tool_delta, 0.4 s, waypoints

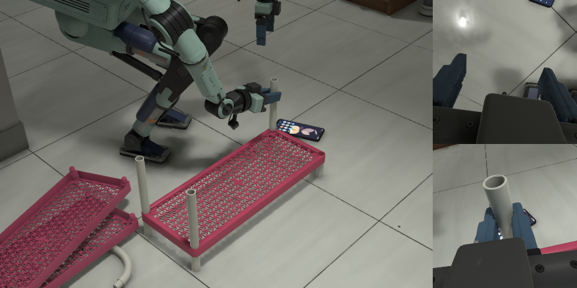R 147 1008 1626, 74 25 63, 65 1 -76, 21. L 136 926 1868, 0 100 0, -32 0 -95, 94. Camera 1222, -2 59 81, 100 3 0

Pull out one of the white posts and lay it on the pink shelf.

R533500491499499500479
